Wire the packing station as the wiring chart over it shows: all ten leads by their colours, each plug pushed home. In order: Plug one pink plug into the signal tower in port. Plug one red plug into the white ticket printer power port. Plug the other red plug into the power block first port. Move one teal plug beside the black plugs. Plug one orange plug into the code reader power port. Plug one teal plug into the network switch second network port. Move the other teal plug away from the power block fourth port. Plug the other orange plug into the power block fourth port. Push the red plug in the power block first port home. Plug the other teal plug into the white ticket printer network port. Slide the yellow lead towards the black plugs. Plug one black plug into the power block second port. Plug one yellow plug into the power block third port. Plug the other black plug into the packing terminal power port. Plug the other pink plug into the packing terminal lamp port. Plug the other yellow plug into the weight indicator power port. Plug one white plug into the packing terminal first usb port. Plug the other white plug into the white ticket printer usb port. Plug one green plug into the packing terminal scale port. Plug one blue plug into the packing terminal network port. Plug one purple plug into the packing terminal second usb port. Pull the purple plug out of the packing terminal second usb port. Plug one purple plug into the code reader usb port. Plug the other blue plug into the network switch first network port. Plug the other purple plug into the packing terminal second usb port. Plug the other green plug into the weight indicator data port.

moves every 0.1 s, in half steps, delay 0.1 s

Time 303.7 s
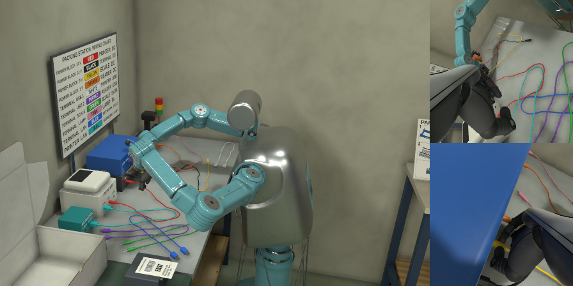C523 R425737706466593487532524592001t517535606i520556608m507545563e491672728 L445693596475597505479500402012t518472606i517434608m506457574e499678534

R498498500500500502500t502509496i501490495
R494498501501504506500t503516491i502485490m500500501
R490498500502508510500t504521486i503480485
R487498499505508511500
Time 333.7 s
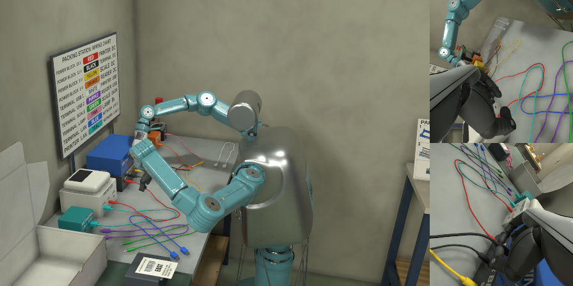C523 R424717695488599503479500402001t518534606i520556608m507545563e498660741 L445693595474596506479500402012t518472606i518434607m507457574e499679533

R494500501500500500500
R496500501
R492502502
R492500500501508504500e502500508
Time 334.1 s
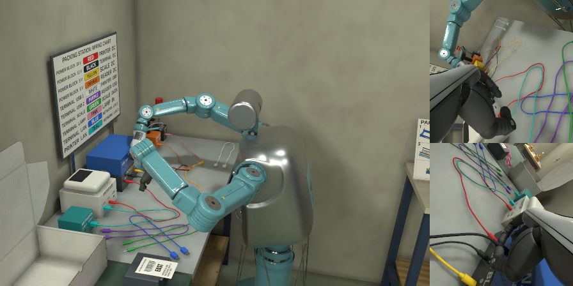C523 R422717695488599503479500402001t518534606i520556608m507545563e497663740 L445693595474596506478500402012t518472606i518434607m507457574e500679533

R491498498501514506500t502506498i500493495e509496514
R494498499501512504500e507496511
hold
hold
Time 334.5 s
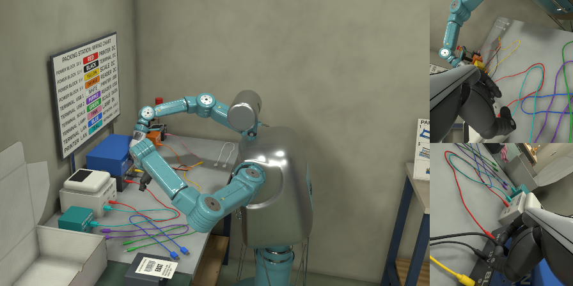C523 R421717695486599504472500404001t519534606i519556608m507545563e498663742 L445693595474596506478500402012t518472606i518434607m507457574e499679533

hold
R495498503501498504500t501512494i503488491m500500501
R491498506502496510500t502519489i504482486
R490498508503496514500t502521488i505480484
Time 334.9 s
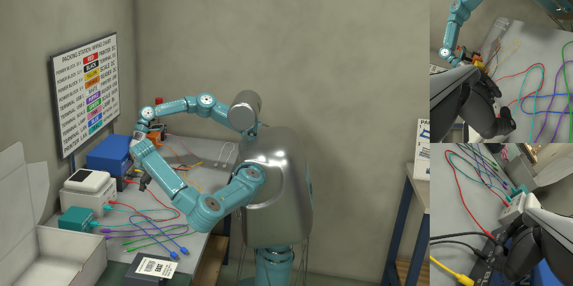C523 R421717695485599504474500404001t519535606i519556608m507544564e498663742 L445693595474596506478500402012t518472606i518434607m507457574e499679533

R486496509503496514500t502521488i505479484m500500499
R486496509503496514500
R484494510503496514500i505478483
R480494513503496512500
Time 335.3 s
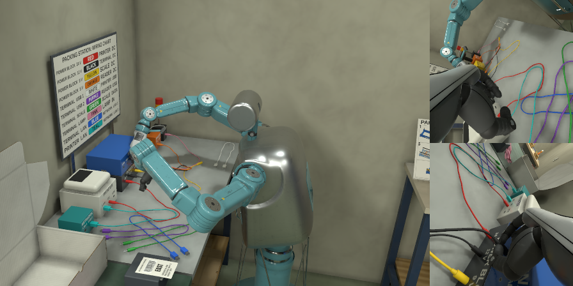C523 R420717695475597506478500402000t520536606i519556608m507544563e499662744 L445693595474596506478500402012t518472606i518434607m507457574e499679533

R478494513502496508500
R482496512500496502500
Rt500521486i505479484m500501500
hold
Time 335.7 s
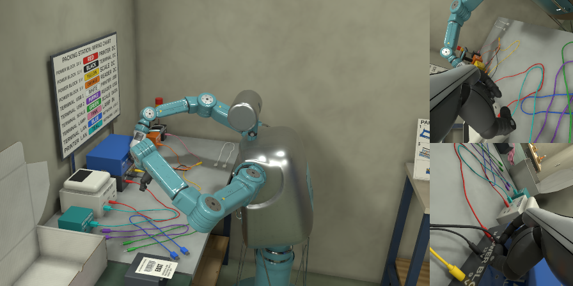C523 R419717696473596506482501402000t521536606i519556608m507544563e498663744 L446693595474596506478500402012t518472606i518434607m507457574e499679533

hold
R489498507t499511494i502488493
R492500502t500499500i500499500m500499500
R498502500i500501500
R502502502t499499500i498502500
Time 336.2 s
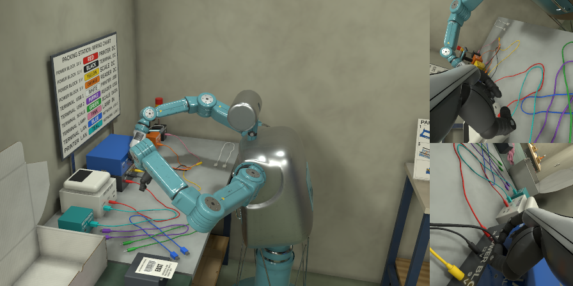C523 R419716696472596506481500402001t522535606i521556609m507545563e498663744 L445693596474596506478500402012t518472606i518434607m507457574e499679533

R504492501500500500500t499498500i499502500
R506478499t500497501i499502499
R510456498t498491501i498509499m500499504
R514444499t497494501i498508499m500499507
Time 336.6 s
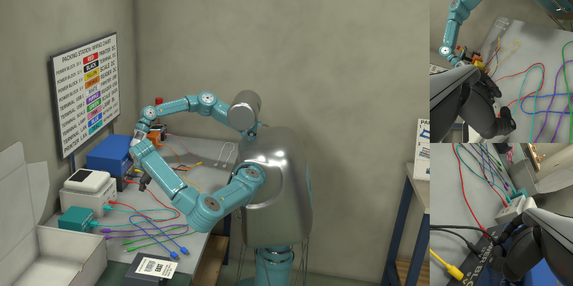C523 R419714696472596506481500402004t521533606i519559609m507544563e499661745 L445693596474596506478500402012t518472606i518434607m507457574e499679533

R515466511500504500500t497497500m500499507
R513500530500508498500i500501500m499500506
R517524560499514496500m499500505
R523534583499520494500
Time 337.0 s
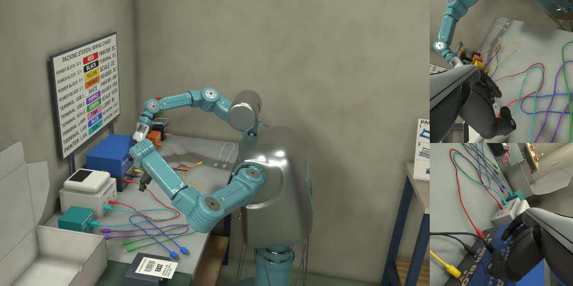C523 R422708698472596507478500402013t518527607i517567608m507543571e503657747 L445693595474596506478500402012t518472606i518434607m507457574e499679533

R529538594497524495500
R530540600497524495500
R531542602499524494500
R531544602498526492500e546518557
